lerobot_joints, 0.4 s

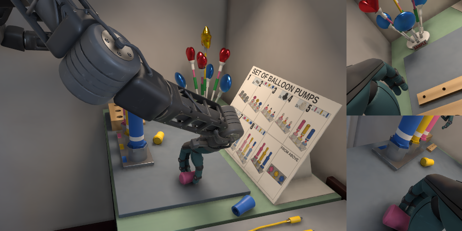R joints 31 37 -62 65 95 -62 -95, 419 -216 793, -8 -1 -100, -20 98 0, 35, tips 15 22 124, 23 72 125, 6 72 125, -10 41 66. L joints -44 15 12 126 11 -48 13, 297 354 895, -1 0 -100, -98 -18 1, 61, tips 15 -9 125, 23 -84 126, 6 -85 126, -10 -40 66. Torso joints 531. Base. Camera 176 -911 1285, 25 89 -38, 96 -27 -1
{"right_j1.pos": 30.6, "right_j2.pos": 36.9, "right_j3.pos": -62.1, "right_j4.pos": 64.8, "right_j5.pos": 95.4, "right_j6.pos": -62.2, "right_j7.pos": -95.4, "right_grip.pos": 37, "right_thumb_x.pos": 15.2, "right_thumb_y.pos": 21.7, "right_thumb_z.pos": 124.0, "right_index_x.pos": 23.4, "right_index_y.pos": 71.9, "right_index_z.pos": 125.3, "right_middle_x.pos": 6.1, "right_middle_y.pos": 71.8, "right_middle_z.pos": 125.4, "right_ring_x.pos": -9.9, "right_ring_y.pos": 40.5, "right_ring_z.pos": 66.0, "left_j1.pos": -43.5, "left_j2.pos": 14.7, "left_j3.pos": 11.7, "left_j4.pos": 125.6, "left_j5.pos": 11.2, "left_j6.pos": -47.8, "left_j7.pos": 13.1, "left_grip.pos": 63, "left_thumb_x.pos": 15.0, "left_thumb_y.pos": -8.7, "left_thumb_z.pos": 124.6, "left_index_x.pos": 23.4, "left_index_y.pos": -84.5, "left_index_z.pos": 125.5, "left_middle_x.pos": 6.1, "left_middle_y.pos": -84.5, "left_middle_z.pos": 125.7, "left_ring_x.pos": -9.9, "left_ring_y.pos": -40.1, "left_ring_z.pos": 65.9, "t1.pos": 531.4, "forward.pos": 0.0, "left.pos": 0.0, "turn_left.pos": 0.0}

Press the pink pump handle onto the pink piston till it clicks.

{"right_j1.pos": 30.6, "right_j2.pos": 36.9, "right_j3.pos": -62.1, "right_j4.pos": 64.8, "right_j5.pos": 95.4, "right_j6.pos": -62.2, "right_j7.pos": -95.4, "right_grip.pos": 25, "right_thumb_x.pos": 15.3, "right_thumb_y.pos": 25.7, "right_thumb_z.pos": 124.0, "right_index_x.pos": 23.4, "right_index_y.pos": 64.4, "right_index_z.pos": 125.3, "right_middle_x.pos": 6.1, "right_middle_y.pos": 64.2, "right_middle_z.pos": 125.4, "right_ring_x.pos": -9.9, "right_ring_y.pos": 40.5, "right_ring_z.pos": 66.3, "left_j1.pos": -43.5, "left_j2.pos": 14.7, "left_j3.pos": 11.7, "left_j4.pos": 125.6, "left_j5.pos": 11.2, "left_j6.pos": -47.8, "left_j7.pos": 13.1, "left_grip.pos": 63, "left_thumb_x.pos": 15.3, "left_thumb_y.pos": -8.3, "left_thumb_z.pos": 124.5, "left_index_x.pos": 23.4, "left_index_y.pos": -84.6, "left_index_z.pos": 125.5, "left_middle_x.pos": 6.1, "left_middle_y.pos": -84.4, "left_middle_z.pos": 125.7, "left_ring_x.pos": -9.9, "left_ring_y.pos": -40.2, "left_ring_z.pos": 65.7, "t1.pos": 531.4, "forward.pos": 0.0, "left.pos": -0.1, "turn_left.pos": 0.0}
